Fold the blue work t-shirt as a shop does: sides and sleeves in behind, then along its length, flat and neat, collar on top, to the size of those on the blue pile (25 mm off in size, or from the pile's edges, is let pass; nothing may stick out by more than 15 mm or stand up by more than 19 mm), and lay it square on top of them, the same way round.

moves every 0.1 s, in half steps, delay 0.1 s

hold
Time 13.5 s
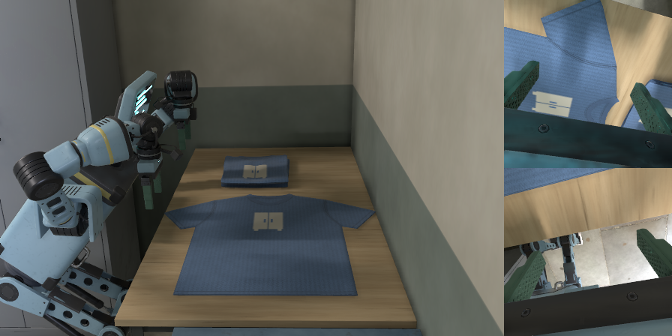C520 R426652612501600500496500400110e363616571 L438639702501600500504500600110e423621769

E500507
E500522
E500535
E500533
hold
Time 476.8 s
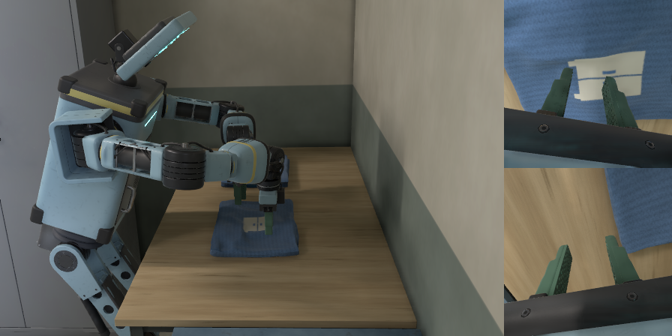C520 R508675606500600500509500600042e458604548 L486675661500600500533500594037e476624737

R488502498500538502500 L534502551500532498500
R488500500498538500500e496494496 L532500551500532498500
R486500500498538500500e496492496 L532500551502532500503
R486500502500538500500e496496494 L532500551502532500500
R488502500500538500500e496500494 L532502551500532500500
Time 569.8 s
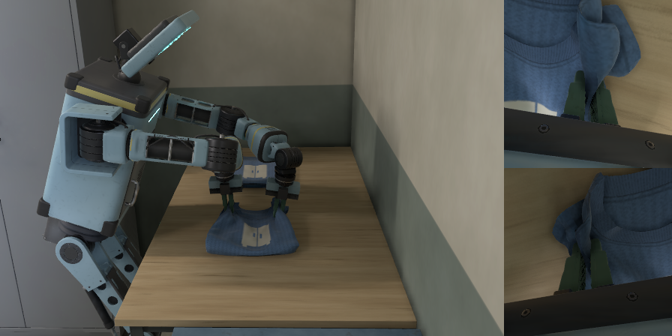C520 R475697688507600506600493494008e475619611 L516697679482598507598518496008e477628733

R498468506510500500500 L500470504510500498500
R498466506512500500500 L500468506512500498500
R498468506512500500500 L498470506512502498500e506472494
R498468506512500500500 L498470504512502496500e504472494
R498466506512500500500 L500468506512500496500
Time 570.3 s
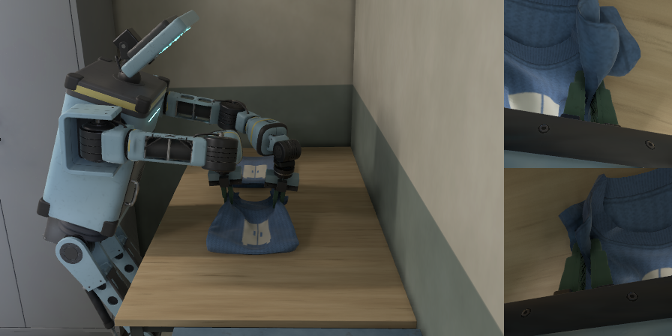C520 R474688690507598516600494494008e475616606 L516689681485597517599516497008e478622732

R500466506512500500500 L500466506512500498500
R500470506510500500500 L498472504510500498500
R500480504506500500500 L500482502506500498500
L500494502
hold
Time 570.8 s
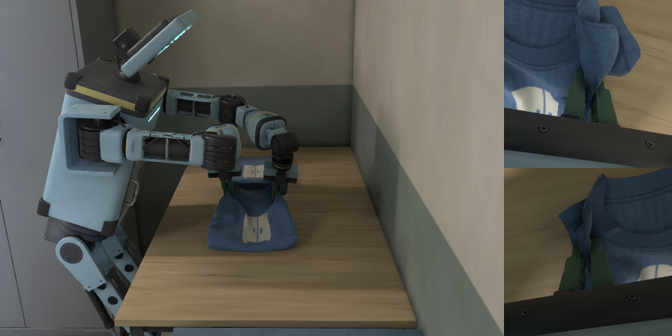C520 R474681691508597524600494493008e475613601 L516682682488596525599513499008e479617731

hold
hold
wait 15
R498486510502500500500 L500486508502502498500
R497474518504500500500 L499470518504502498500
R495468522504500500500 L499462522504500498500
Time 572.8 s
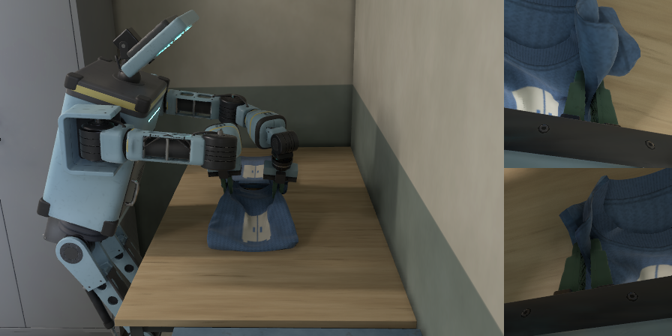C520 R474679692508597525600494493008e475613602 L516680683489596526599512498008e479616732

R497468524504500500500 L501464522504500498500
R497468524506500500500 L501466522504502498500
R497470524e502484512 L499466522504502498500
R497478524504500500500e503484518 L499474526504500498500
R499486528 L499484528
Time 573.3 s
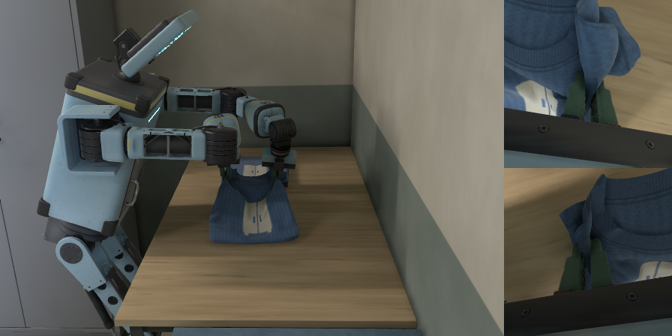C520 R473671698508596529600494493008e475610605 L516671689491595529599510497008e480611738

R501488530 L501488530502500500500e499486524
R501486530 L501488528e499484524
R499488528502500500500 L501488528
R499490528 L499490528
R499488528 L499486528502500500500
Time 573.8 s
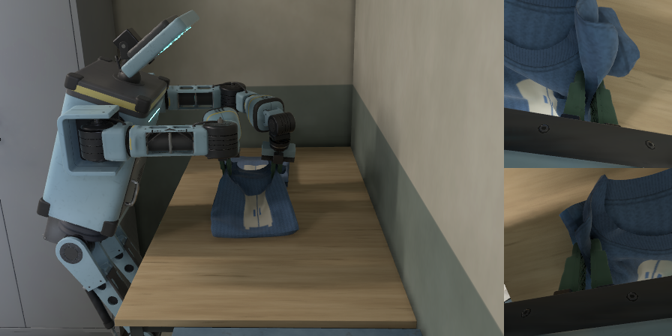C520 R473668706508595530600494493008e476608612 L516667697491595530599510498008e480608745

R499490528 L499490526
R499494518502500500500 L501494518
hold
R500500498
hold
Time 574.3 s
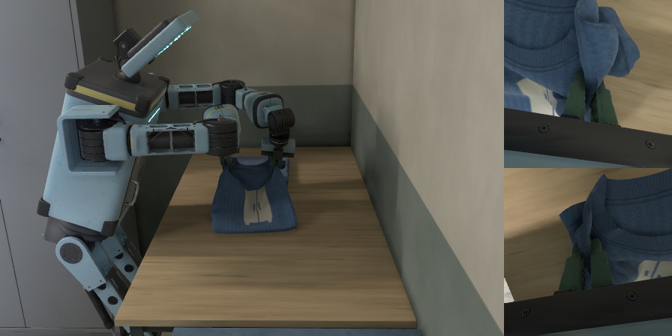C520 R473666711508595531600494493008e475607616 L516666702491595531599511498008e479607749

hold
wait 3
R502500498500502500500 L500500496 B500500501
R504500494 L502500492500502500500 B500500503
R506498490500504500500 L506500486500504500500 B499500507
R508498486500504500500 L507500478500504500500 B498500511
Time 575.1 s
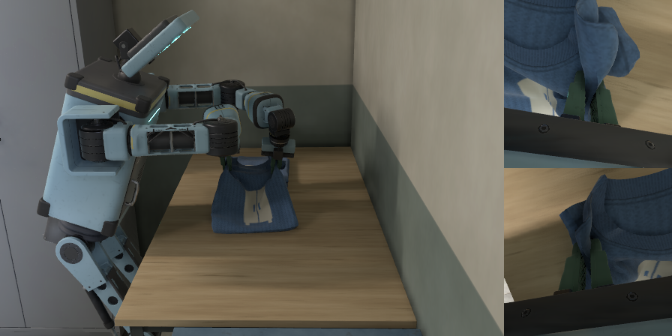C520 R473666710508595531600494492008e476607616 L516666701491595531599511498008e479607749

R510500482498506500500 L509498472500506498500 B498500515
R512500476498508500500 L510498468500508498500 B498500517
R516500474500508500500 L512500462500508500500 B497500519
R516500472500508500500 L514502460500508500500 B497500521
R515500470500508500500 L513500458500508500500 B497500522
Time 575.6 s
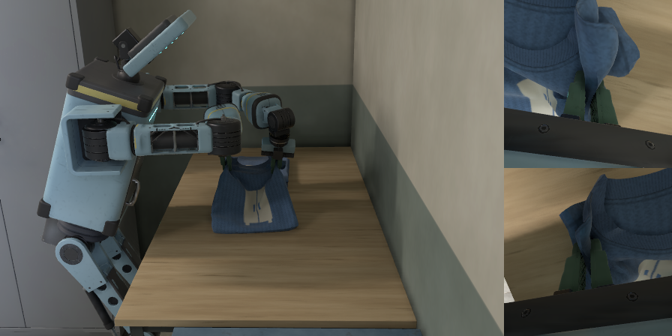C520 R473666710508595530600494492008e478607616 L516666701491594531599511497008e475607746

R515498473500510500500 L514500459500508500500 B497500522
R516500473500510500500 L514500459500510498500 B497501521
R516500473500508500500 L513500463500510498500 B497501519
R512500477500506500500e500492476 L511500469500508500500 B497500517
R510500481500506502500 L509500473500506500500 B498500515
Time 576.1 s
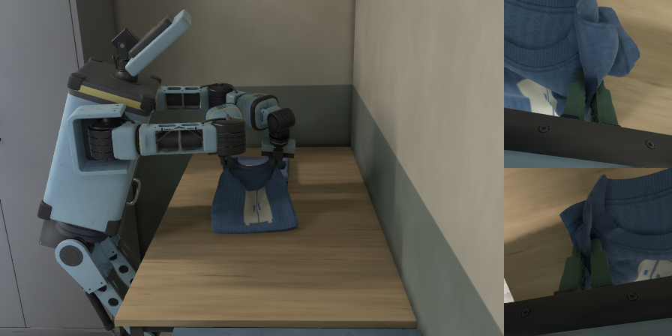C520 R473666710508595530599494492008e481607617 L516666701491594532599510497008e468608740

R508498485500506500500 L507498475 B499500512
R508502489500504500500 L506502485500502500500 B499500508
R505500495 L505500493 B499500505
hold
hold
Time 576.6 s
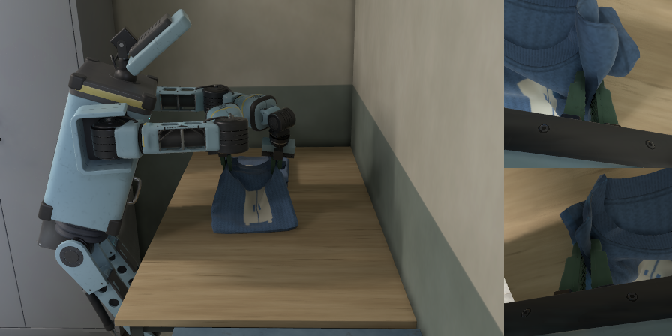C520 R473666710508595530600494492008e483606617 L516666701490594531599511498008e465608737

hold
hold
hold
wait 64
B500501500
B500503500
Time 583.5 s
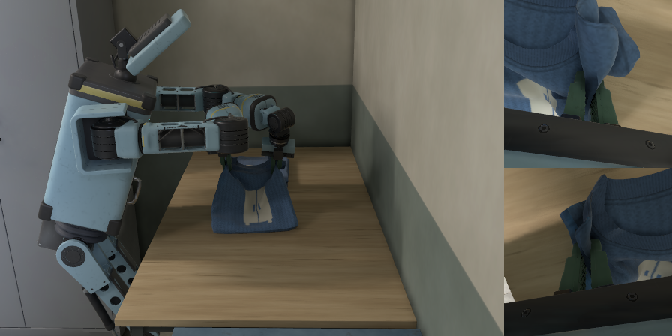C520 R473666711508595530600494492008e483606617 L516666701491594531599511498008e465608737

B501504500
B501506500
B501508500
B502510500
B502511500
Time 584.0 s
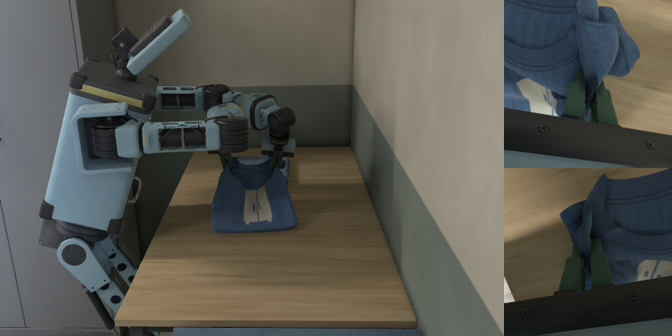C520 R473666713508595531600494492008e483606620 L516666703491594532599511498008e465608739

B502512500
B502513500
B502513500
B503514500
B503515500
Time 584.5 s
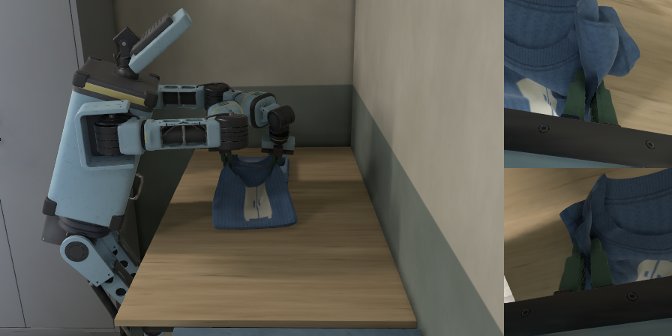C520 R473666720508595530600494492008e483606627 L516666710491594531599511498008e465608746

B503516501
L500500500 B502516501
B502516500
B503516500
B503516500
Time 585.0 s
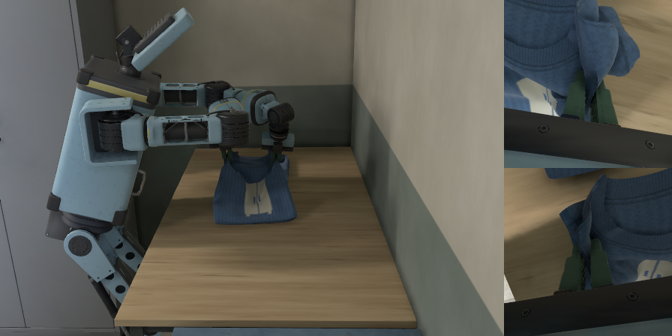C520 R473666729508595530600494492008e483606635 L516666719491594531599511498008e465608755

B503515500
B502514500
B502513500
B502513500
B502511500
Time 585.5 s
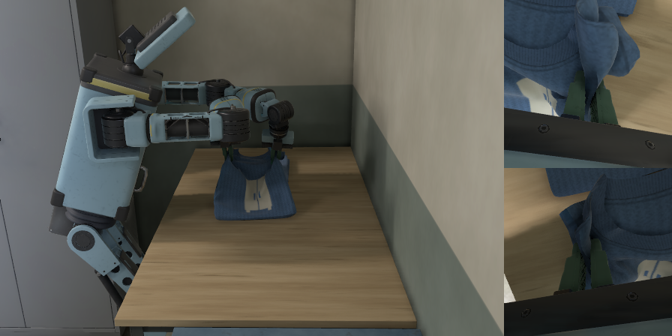C520 R474666737508595530600494492008e484606644 L516666727491594531599511498008e465608763

B502510500
B502508500
B501507500
B500505500
B500503500
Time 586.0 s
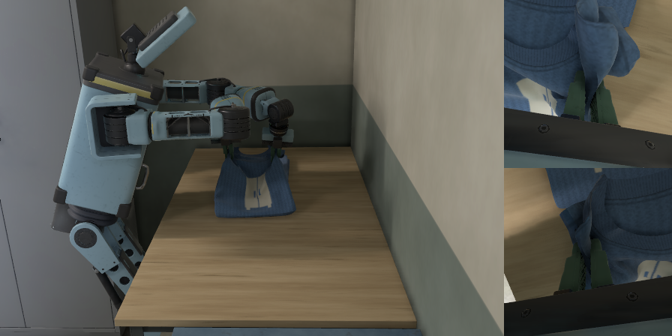C520 R474666742508595530600494492008e484606649 L516666733490594531599511498008e465608768

hold
B501501500
hold
B500502500
B500503500
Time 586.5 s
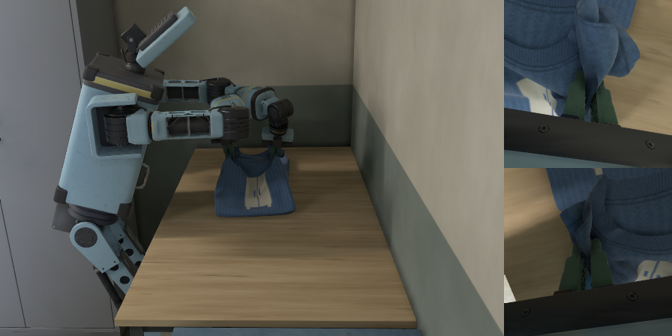C520 R474666743508595531600494492008e484606650 L516666733491594531599511498008e465608769

B501504500
B501505500
B501506500
B501506500
B501507500
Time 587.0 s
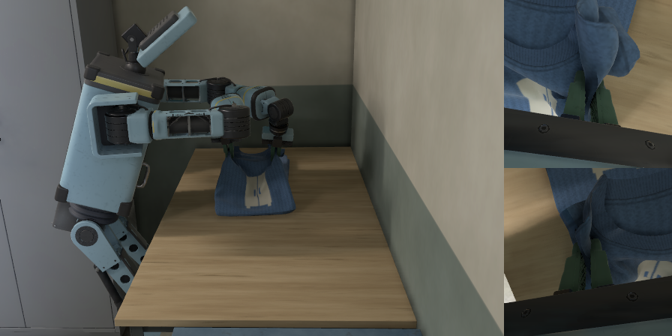C520 R474666745508595531600494492008e484606652 L516666736490594531599511498008e465608772

B501508500
B501508500
B502509500
B502509500
B502510500
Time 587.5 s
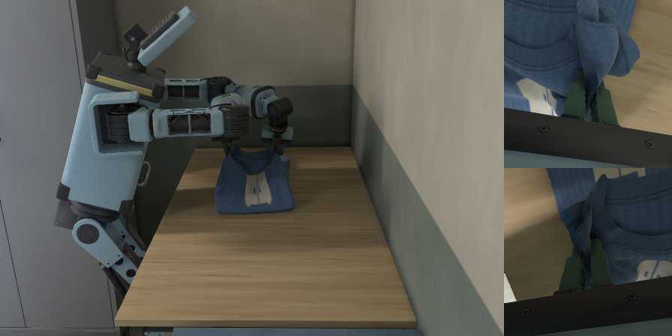C520 R474666750508595531600494492008e484606657 L516666740491594531599511498008e465608776

B501510501
B501510501
B502511500
B502511500
B502511500
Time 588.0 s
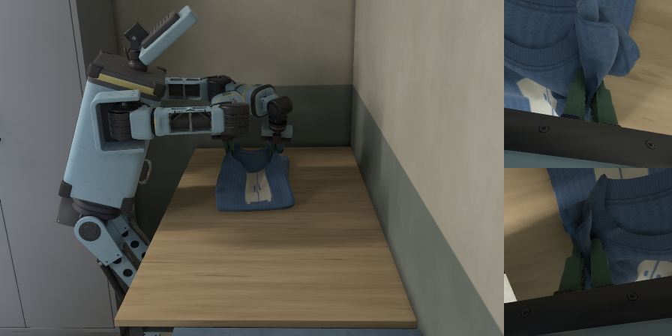C520 R474666755508595531600494493008e484606662 L516665746491594531599511498008e465608782

B502510500
B502510500
B502510500
B501510500
B501510500
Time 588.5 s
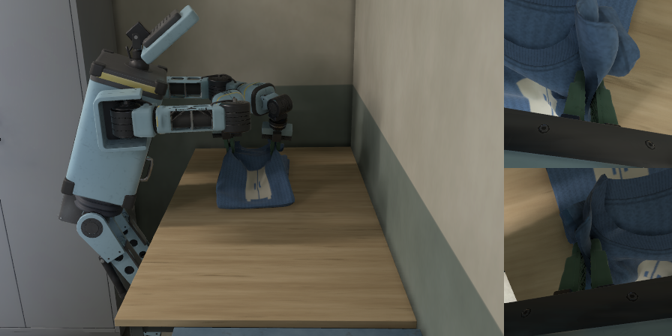C520 R474666761508595531600494493008e484606668 L517666752490594531599511498008e466608787

B502509500
B502508500
B501508500
B501508500
B501507500
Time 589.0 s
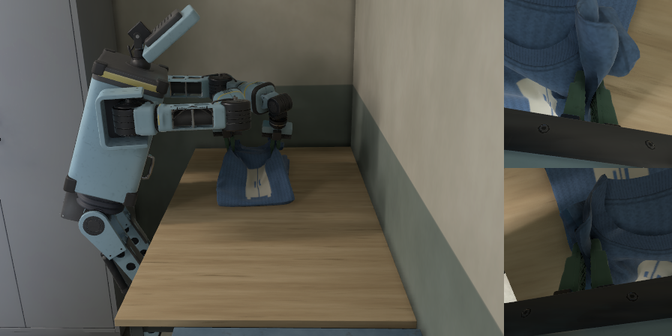C520 R474666766508595531600494493008e484606673 L517666756490594531599511498008e466608792

B501505500
B501505500
B501504500
B501503500
B500502500
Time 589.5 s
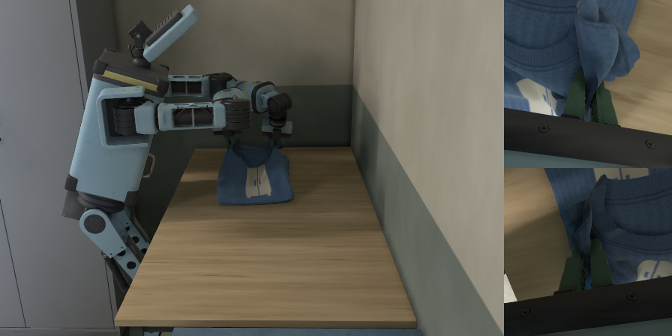C520 R474666769508595531600494493008e484606676 L517666760490594531599511498008e466608795

hold
hold
hold
hold
hold
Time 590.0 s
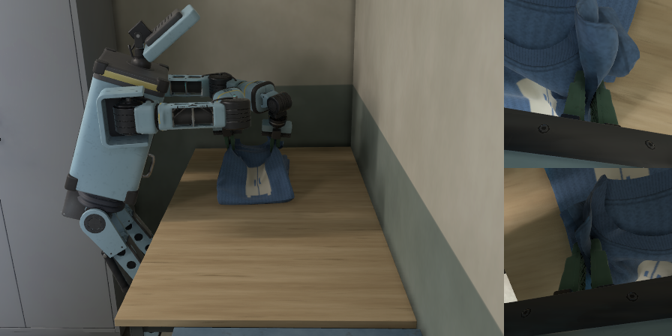C520 R474666770508595531600494493008e484606676 L517666760490594531599511498008e466608796

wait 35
E501500
E513501
E536504
E568507
E600510
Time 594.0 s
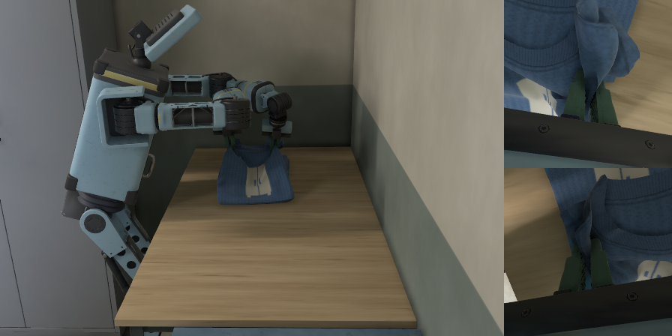C520 R474666770508595531600494493008e484606676 L517666760490594531599511498008e466608796

E627513
E645515
E654516
E652515
E640514
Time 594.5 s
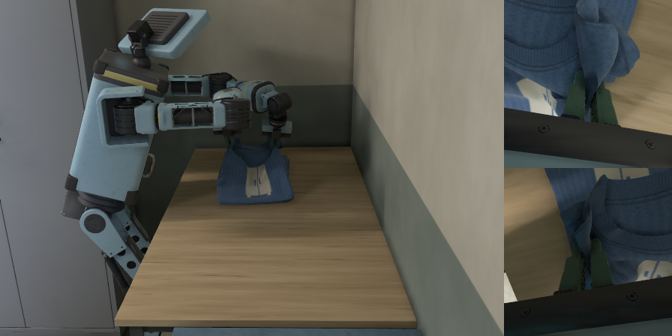C520 R474666770508595531600494493008e484606676 L517666760490594531599511498008e466608796

E620512
E591509
E557506
hold
hold
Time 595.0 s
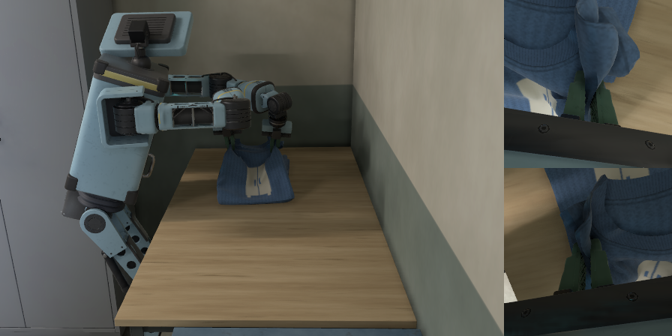C520 R474666770508595531600494493008e484606676 L517666760490594531599511498008e466608796

hold
hold
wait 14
E491499
E469496
E436492
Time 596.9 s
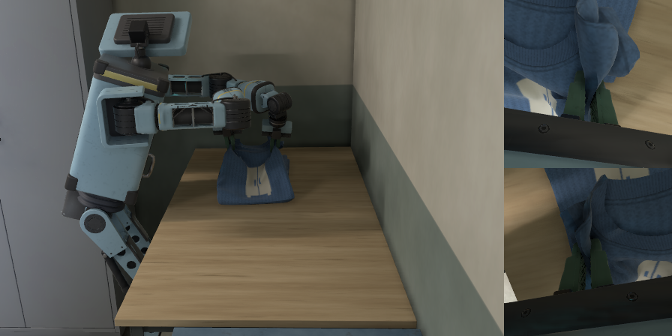C520 R474666770508595531600494493008e484606676 L517666760490594531599511498008e466608796

E403488
E376484
E360482
E357482
E366483
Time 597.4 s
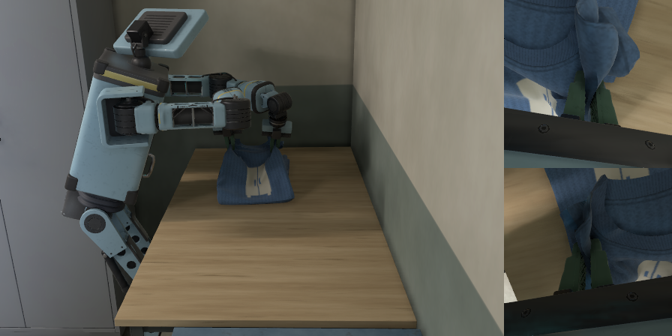C520 R474666770508595531600494493008e484606676 L517666760490594531599511498008e466608796

E388486
E420490
hold
hold
hold
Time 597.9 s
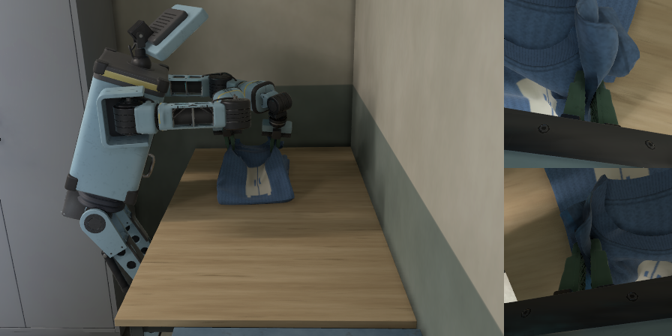C520 R474666770508595531600494493008e484606676 L517666760490594531599511498008e466608796

hold
hold
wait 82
R501500513504500500500 L499500513
R500498526507500499500 L500498526
R500498530509500500500 L501498533
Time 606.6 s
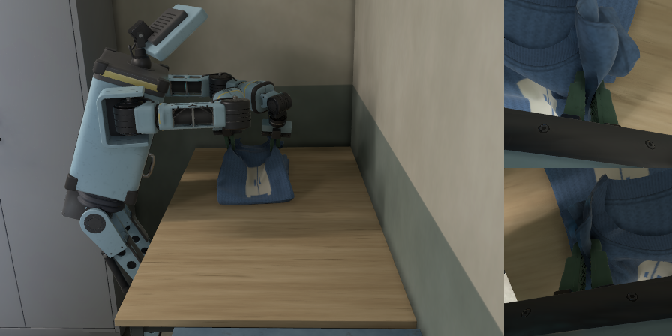C520 R474666771508595532600494492008e484607677 L517666761491594532599511498008e466608797

R502498531509500500500 L502498531503500499500
R502498531509500500500 L501498529
R500496530509500500500 L501498529
R500498530509500500500 L500498530
R501500529509500500500 L500500530
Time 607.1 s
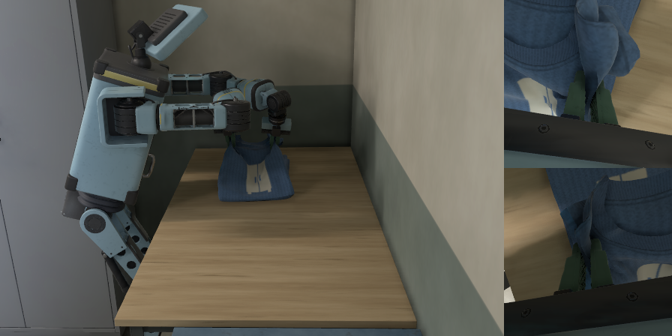C520 R474665779508592539600494492008e484609681 L517665769491594533599510498008e465608804

R501498529509500500500 L500498530502500501500
R500496530509500500500 L500498530
R500498530509500500500 L500498530
R500498530509500500500 L502500531
R500498530509500500500e498502514 L501498529503500499500
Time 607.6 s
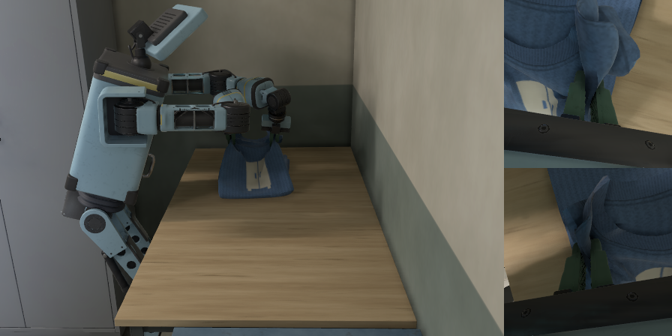C520 R474665787508588546600495492008e483612685 L517665778490594533599511498008e465608811

R501498529509500500500 L500498530e496490520
R501498527509500500500 L501500529
R501500527509500500500 L501500527
R501504527507500499500 L500504526502500501500
R501502527506500501500 L501500527
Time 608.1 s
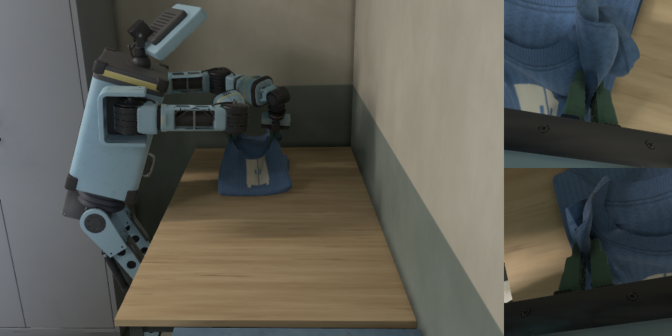C520 R474664795509584553600495492008e482613689 L517665785491593534599511499008e463607817

R500500526506500501500 L501500527
R500500526507500499500 L500502524
R501500527509500500500 L500502524503500499500
R501502527509500500500 L500502526
R502502525507500499500 L501500527
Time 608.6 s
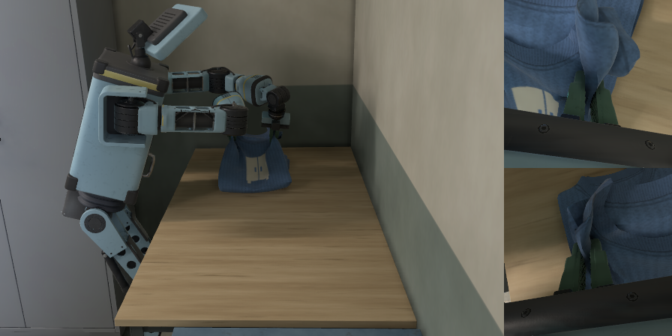C520 R475665802509581558600495492008e481616693 L517665792490593536599511499008e462607821

R500502526506500501500 L501500527
R501500527506500501500 L502502525502500501500
R500500524507500499500 L501502527
R502500525509500500500 L500502526
R500502526509500500500 L500500526501500498500
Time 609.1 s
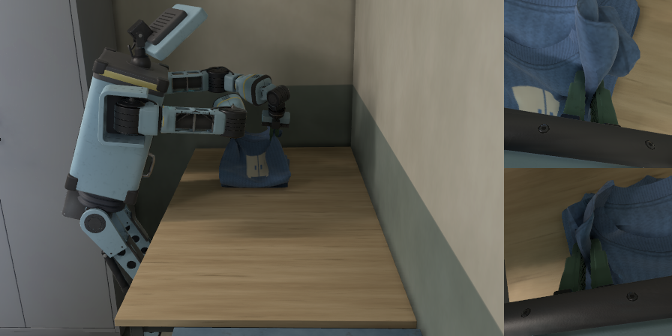C520 R475665809509577563600496491008e480619697 L517666800490593537599511499008e461607825

R500502526507500499500 L500500524
R500502524506500501500 L502500525503500499500
R503500514
R500500504 L500500504
hold
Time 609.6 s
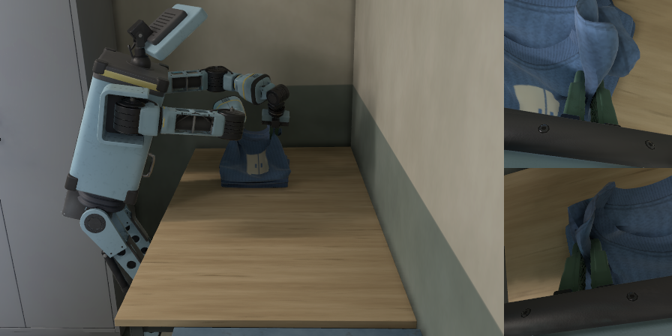C520 R475666815509573568600496491008e478622700 L517666806491592538599510499008e459607829

hold
hold
hold
hold
L500500500
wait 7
R498500504 L498500504
R496500509 L497500507
R495500511 L498500510
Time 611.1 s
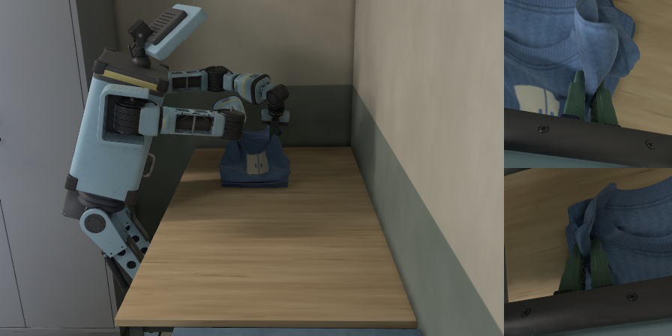C520 R475666815509573568600496491008e478622700 L517666806491592538599510499008e459607829

R497500512501502498500e499492513 L498498510e496492509
R497500512 L496498509e496492509
R495498511 L496498509e496496509
R497498512 L496500509
R497502512 L496504509497500501500
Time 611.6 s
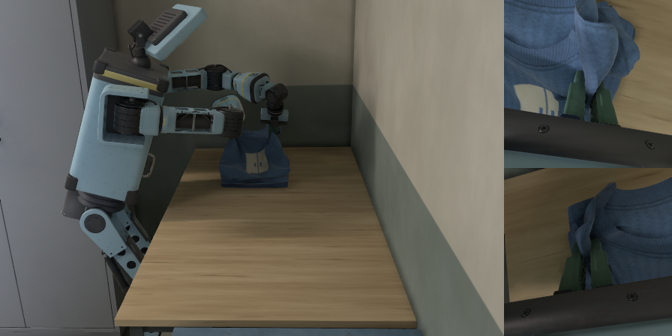C520 R474665819510573568599496490008e477620704 L516666809491592538599510499008e458606832

R498510510 L500508511496500500500
R500520509 L500518509493500501500
R503526508 L500524509493500501500
R501526507 L502524510493498501500
R501526507 L503524508492498503500
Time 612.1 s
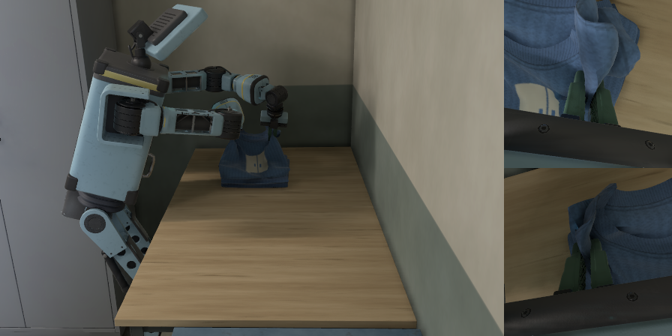C520 R474670821510573568599496490008e475623706 L516670811490594533599511499008e457608834

R501524507 L501524507490500502500
R501524507 L501524507491500500500
R503524508 L500522509493500501500
R501526507 L501524507493500501500
R501526507 L502524510493500501500
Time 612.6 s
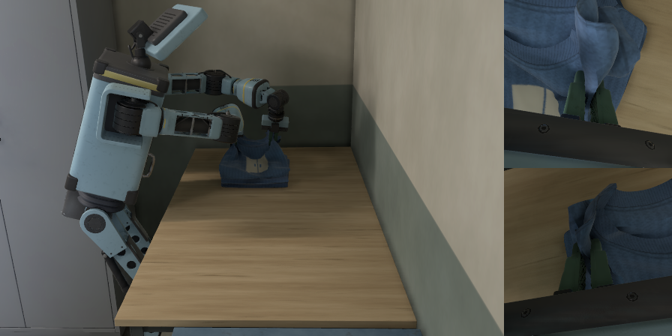C520 R474677823510573568599496490008e473627708 L516677813487596525599513498008e456612836

R501524507 L503520508490500502500
R502522505 L502518505488500501500
R503522503 L500520504487498501500
R503520503 L500520504487498501500
R503520503 L502518505487500501500
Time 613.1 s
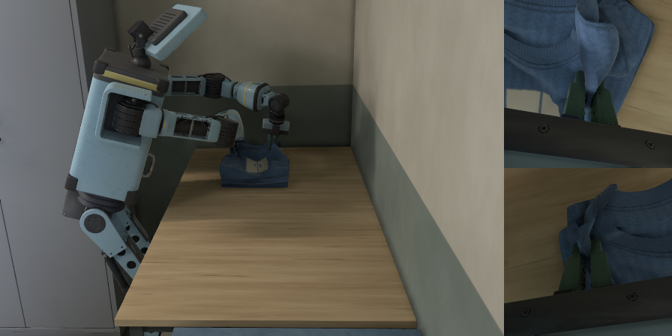C520 R475683825510573568599496490008e471631710 L517682815486598515599515498008e455616837

R503522503 L502518505488500501500
R503524503 L502520505488500501500
R503520503e495504507 L503518503488500501500
R501512503 L501510503
hold
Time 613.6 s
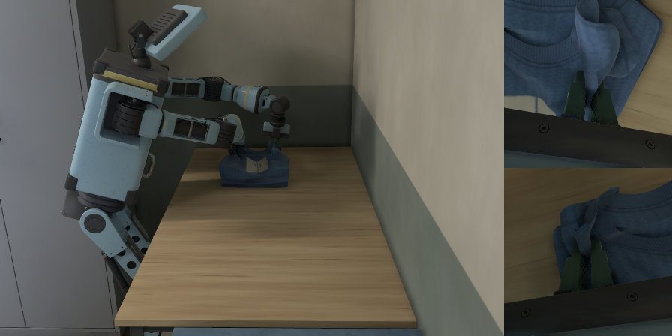C520 R475688826510573568599496490008e469633712 L518687816484599504599516496008e454620838

hold
hold
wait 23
R500504500 L500502500497500501500
L500508500
L500516500496500500500
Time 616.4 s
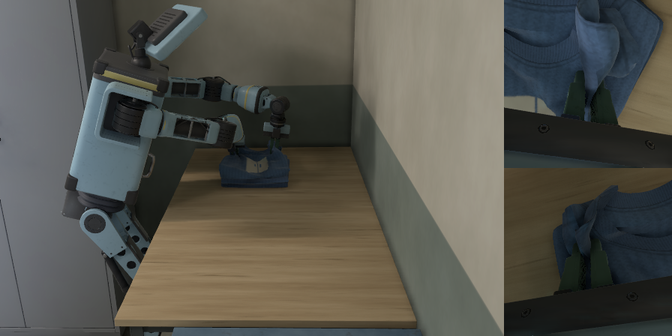C520 R475688826510573568599496490008e469633712 L518687816484599504599516496008e454620838

R502504501 L500518500
R502506501 L499516502496500500500
L500512500
hold
hold
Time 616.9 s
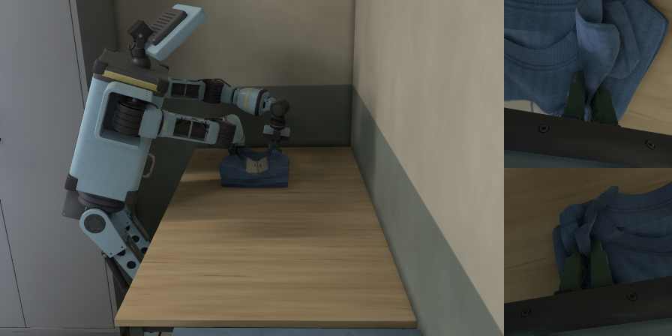C520 R475689826510573568599496490008e469633712 L518690816484599500599516495008e453622838

R500506500
hold
L499506502
hold
R502506501
L499506502
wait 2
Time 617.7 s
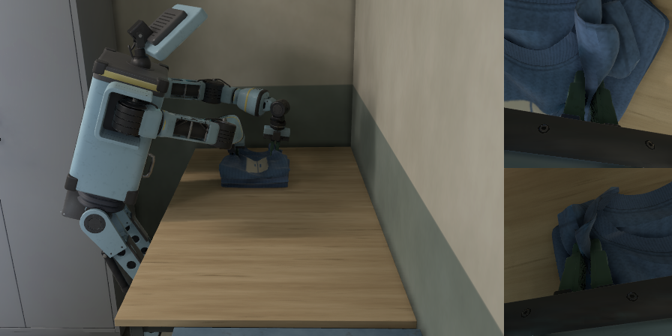C520 R475689826510573568599496490008e469634712 L518691816484599500599516495008e453622838

hold
L497506501
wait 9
R498506499500500500510 L503506503500500500507
R496506500 L505506502501500498513
R496506500 L506506501
R496502500500500500504 L507502499501500498506
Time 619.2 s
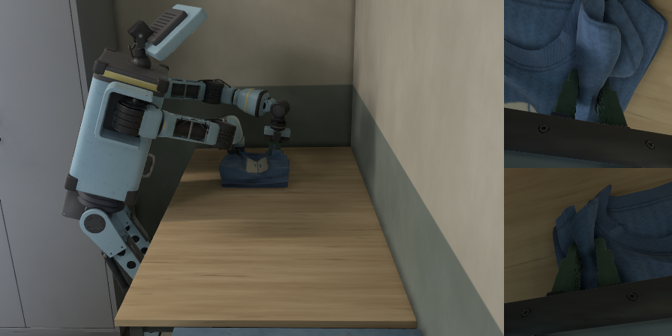C520 R475690826510573568599496490018e469634712 L518692816485599500599515495021e453623838

R496502498 L507502499499500497500
R496502500500500500504 L507502499499500497506
R496502500 L506502501
R494502499500500500505 L506502501501500498506
R494502499 L506502501
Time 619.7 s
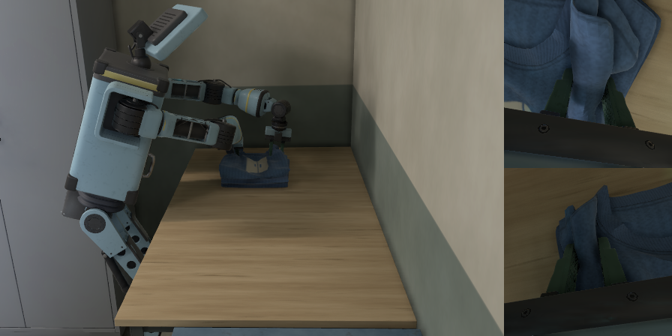C520 R473690826510573568599495490031e469634712 L520692816487599500599513495039e454623836

R496502500499500502504 L507502499500500496506
R496502500 L509502500
R496502500500500500505 L506502501499500497506
R494504499 L507500499
R496504500500500500504 L506502501501500498507
